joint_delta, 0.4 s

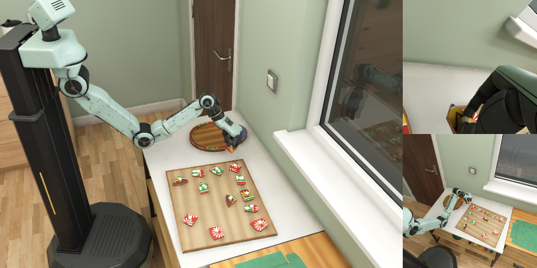R joints -17 32 91 -21 -92 30, 729 140 842, -1 0 -100, 94 -34 -1, 3, tips 20 40 148, 22 69 150, 8 54 76, -13 52 67. Torso joints 530. Base. Camera 762 -1345 2025, -10 79 -60, 99 11 -2

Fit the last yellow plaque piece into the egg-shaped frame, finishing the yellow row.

R385570359393467725497t502509498i501491497m500500500r500500500 B500500500
